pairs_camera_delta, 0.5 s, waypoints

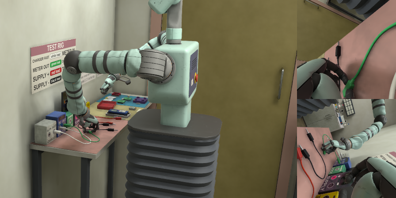R -245 -25 2090, -53 85 4, -16 -6 -99, 7, tips 14 25 90, 15 54 92, 5 36 63. L -283 161 1894, -27 81 52, -79 11 -60, 2, tips 14 -27 90, 17 -48 92, 6 -36 55. Base. Camera 651, 6 -97 -25

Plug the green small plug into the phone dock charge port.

R: position x=+0 y=+0 z=+0 grip=-1 thumb thumb_x=+0 thumb_y=+0 thumb_z=+0 index index_x=+0 index_y=+0 index_z=+0 middle middle_x=+0 middle_y=+0 middle_z=+0 | L: position x=+0 y=-10 z=-3 rotation rx=+0.0 ry=+0.0 rz=+0.1 grip=-2 thumb thumb_x=+3 thumb_y=-14 thumb_z=-7 index index_x=+1 index_y=+12 index_z=-7 middle middle_x=+0 middle_y=-1 middle_z=-2 | base forward=+0 left=+0 turn_left=+0.0
